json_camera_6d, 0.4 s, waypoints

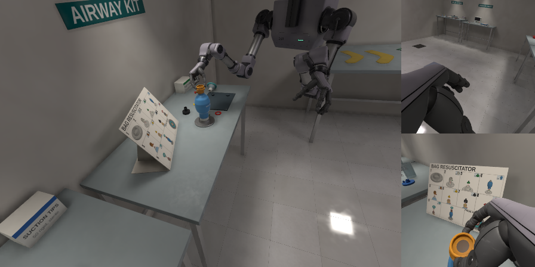R -7 -266 1047, 27 96 -2, -96 27 -2, 24, tips 15 17 124, 22 69 125, 5 45 63, -12 43 56, -28 40 51. L 435 -122 759, -52 80 28, -39 -52 76, 96, tips 15 12 123, 26 -105 124, 5 -106 125, -16 -106 122, -40 -102 103. Base. Camera 654, -12 -79 -60
{"right": {"position": [-0.007, -0.266, 1.047], "rotation": [0.012, -0.025, -1.000, -0.963, 0.268, -0.019], "gripper": 0.024, "thumb": [0.015, 0.017, 0.124], "index": [0.022, 0.069, 0.125], "middle": [0.005, 0.045, 0.063], "ring": [-0.012, 0.043, 0.056], "little": [-0.028, 0.040, 0.051]}, "left": {"position": [0.435, -0.122, 0.759], "rotation": [-0.758, -0.289, -0.584, -0.389, -0.519, 0.761], "gripper": 0.096, "thumb": [0.015, 0.012, 0.123], "index": [0.026, -0.105, 0.124], "middle": [0.005, -0.106, 0.125], "ring": [-0.016, -0.106, 0.122], "little": [-0.040, -0.102, 0.103]}, "base": [0.000, 0.000, 0.000]}

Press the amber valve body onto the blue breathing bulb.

{"right": {"position": [-0.005, -0.260, 1.053], "rotation": [0.011, -0.021, -1.000, -0.962, 0.271, -0.016], "gripper": 0.008, "thumb": [0.020, 0.061, 0.108], "index": [0.019, 0.029, 0.105], "middle": [0.005, 0.045, 0.063], "ring": [-0.012, 0.042, 0.056], "little": [-0.027, 0.040, 0.051]}, "left": {"position": [0.435, -0.122, 0.759], "rotation": [-0.758, -0.289, -0.584, -0.389, -0.519, 0.761], "gripper": 0.096, "thumb": [0.015, 0.012, 0.123], "index": [0.026, -0.105, 0.124], "middle": [0.005, -0.106, 0.125], "ring": [-0.016, -0.106, 0.122], "little": [-0.040, -0.102, 0.103]}, "base": [0.000, 0.000, 0.000]}
